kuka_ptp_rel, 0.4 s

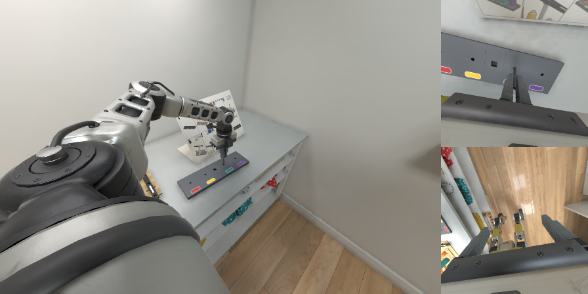R joints 125 42 -98 108 -60 97 -114, 374 -152 392, 0 0 -100, 0 -100 0, 110. L joints 89 64 -114 74 97 -65 95, 457 464 82, 0 0 -100, 100 -5 0, 7. Torso joints 447. Base. Head 49 38. Camera 96 65 553, 51 60 -62, 76 -65 0

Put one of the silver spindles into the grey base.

L: PTP_REL {A1 0.04, A2 0.04, A3 0.01, A4 0.09, A5 -0.05, A6 -0.01, A7 0.05}
L: GRIP(29.7)
